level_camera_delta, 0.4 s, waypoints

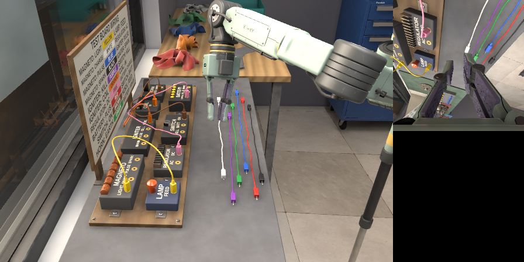R 46 440 801, -9 92 -39, 96 18 20, 18. Base. Camera 594, -1 52 85, 100 2 0

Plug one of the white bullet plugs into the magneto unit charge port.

R516575454480523479500
